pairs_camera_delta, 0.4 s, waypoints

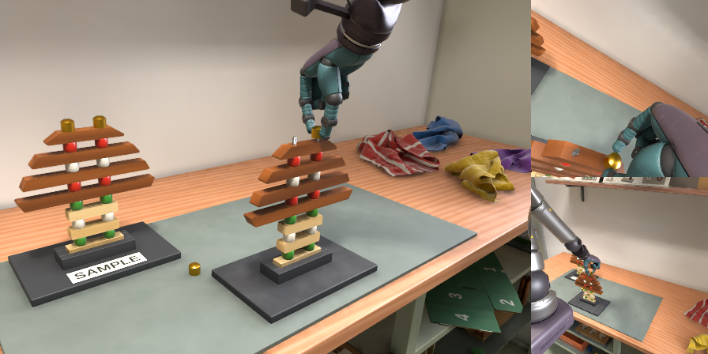R 78 -74 657, -4 94 33, -42 -32 85, 12, tips 15 27 124, 17 63 125, 7 45 70, -10 42 62, -22 41 56. Base. Camera 394, 4 -94 -33

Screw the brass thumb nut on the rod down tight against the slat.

position x=+0 y=+0 z=+0 grip=-12 thumb thumb_x=-12 thumb_y=+9 thumb_z=-1 index index_x=+12 index_y=-8 index_z=-1 middle middle_x=+0 middle_y=+0 middle_z=-1 little little_x=+0 little_y=+0 little_z=+0 | base forward=+0 left=+0 turn_left=+0.0
